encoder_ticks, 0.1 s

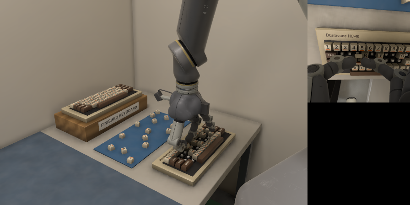R joints -12 30 -19 125 7 29 46, 495 -56 58, 3 -7 -100, 34 -94 7, 9, tips 0 -18 158, 30 113 166, 0 15 160, -30 113 166. Torso joints 812. Camera -16 405 497, 76 -51 -41, -56 -83 0
1909,2388,1828,3475,2126,2374,2567,9,0,-18,158,30,113,166,0,15,160,-30,113,166,812

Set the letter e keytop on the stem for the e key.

1911,2398,1831,3473,2133,2367,2570,5,0,-16,157,30,114,166,0,12,159,-30,113,166,812
